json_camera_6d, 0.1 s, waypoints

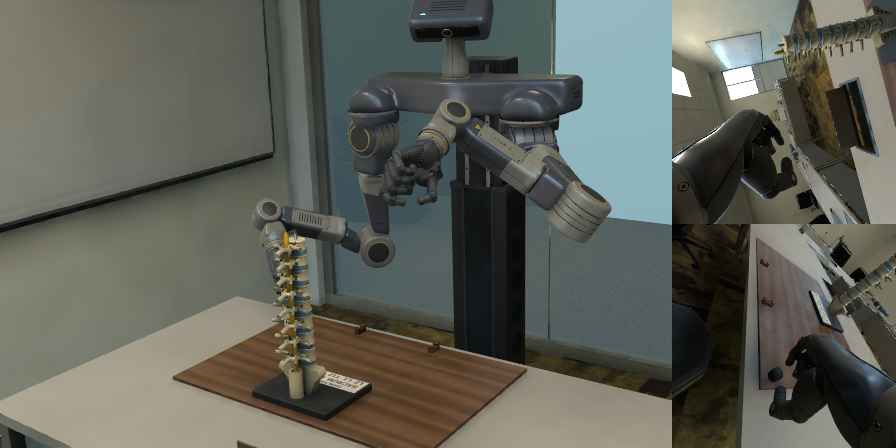R -99 195 2084, 8 97 21, 41 16 -90, 20, tips 17 23 107, 17 71 107, 6 44 74, -10 40 66, -21 39 60. L 137 -34 1503, 13 71 -70, 99 -9 10, 10, tips 18 -29 107, 17 -65 108, 6 -43 74, -10 -40 66, -21 -39 60. Base. Camera 780, -6 -96 -27
{"right": {"position": [-0.099, 0.195, 2.084], "rotation": [0.910, -0.161, 0.382, 0.406, 0.160, -0.900], "gripper": 0.020, "thumb": [0.017, 0.023, 0.107], "index": [0.017, 0.071, 0.107], "middle": [0.006, 0.044, 0.074], "ring": [-0.010, 0.040, 0.066], "little": [-0.021, 0.039, 0.060]}, "left": {"position": [0.137, -0.034, 1.503], "rotation": [-0.012, 0.703, 0.711, 0.991, -0.086, 0.101], "gripper": 0.010, "thumb": [0.018, -0.029, 0.107], "index": [0.017, -0.065, 0.108], "middle": [0.006, -0.043, 0.074], "ring": [-0.010, -0.040, 0.066], "little": [-0.021, -0.039, 0.060]}, "base": [0.000, 0.000, 0.000]}

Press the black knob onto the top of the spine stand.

{"right": {"position": [-0.098, 0.199, 2.081], "rotation": [0.910, -0.161, 0.382, 0.408, 0.191, -0.893], "gripper": 0.021, "thumb": [0.017, 0.023, 0.107], "index": [0.017, 0.071, 0.107], "middle": [0.006, 0.044, 0.074], "ring": [-0.010, 0.041, 0.066], "little": [-0.021, 0.039, 0.060]}, "left": {"position": [0.136, -0.035, 1.504], "rotation": [-0.010, 0.705, 0.709, 0.992, -0.085, 0.098], "gripper": 0.010, "thumb": [0.018, -0.028, 0.106], "index": [0.018, -0.065, 0.108], "middle": [0.006, -0.044, 0.073], "ring": [-0.010, -0.040, 0.065], "little": [-0.021, -0.039, 0.060]}, "base": [0.000, 0.000, -0.001]}
